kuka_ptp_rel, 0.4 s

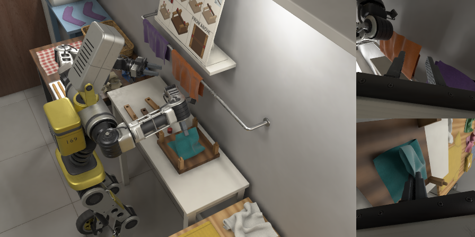R joints 99 2 -120 79 -87 105 73, 446 -121 98, -1 -69 -73, -1 -73 69, 2. L joints 17 78 -28 129 8 1 66, 454 176 267, 70 -71 0, 71 70 0, 44. Torso joints 436. Base. Camera -246 -1232 1485, 36 61 -70, 87 -49 1

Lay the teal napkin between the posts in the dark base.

R: PTP_REL {A1 -3.14, A2 -3.80, A3 -1.11, A4 -4.44, A5 -0.75, A6 -0.06, A7 0.39}
R: GRIP(0.0)
